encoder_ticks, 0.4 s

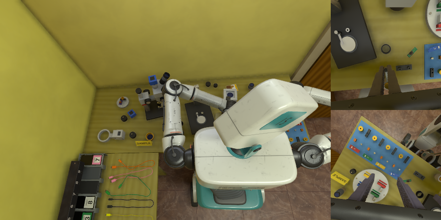R joints 110 69 -114 131 -88 82 -146, 339 -280 188, 0 0 -100, -43 90 0, 68. L joints 96 6 -113 111 -92 67 -73, 311 -19 103, 0 0 -100, 5 -100 0, 10. Torso joints 379. Base. Camera -135 156 1240, 45 15 -88, 2 -99 -16
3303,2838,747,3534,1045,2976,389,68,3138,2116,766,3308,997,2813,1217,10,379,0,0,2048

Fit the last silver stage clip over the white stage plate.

3302,2838,746,3534,1043,2975,389,68,3159,2279,728,3277,1023,2801,1063,0,381,0,0,2048
